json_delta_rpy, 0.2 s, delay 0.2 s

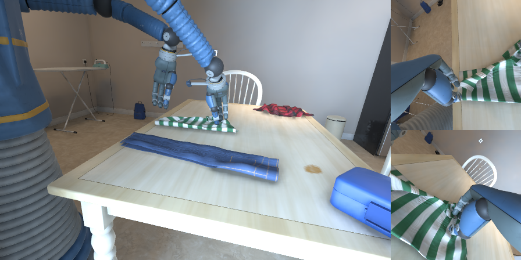R 919 -174 32, 20 -7 -98, 61 79 7, 37, tips 26 43 198, 37 107 199, 7 105 200, -22 106 194. L 678 -46 107, -27 -33 -90, -21 -90 39, 20, tips 26 -52 198, 37 -98 200, 7 -97 199, -22 -99 194. Camera 257 -1018 325, 50 80 -32, 85 -52 5

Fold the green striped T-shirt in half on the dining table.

{"right": {"position": {"x": 2.0, "y": 1.9, "z": -0.5}, "rotation": {"roll": -0.6, "pitch": 0.1, "yaw": -0.3}, "grip": 0.38, "thumb": {"thumb_x": -0.1, "thumb_y": -4.6, "thumb_z": -0.2}, "index": {"index_x": 0.0, "index_y": 3.7, "index_z": 0.4}, "middle": {"middle_x": 0.0, "middle_y": 4.7, "middle_z": -0.1}, "ring": {"ring_x": 0.0, "ring_y": 3.2, "ring_z": 0.0}}}
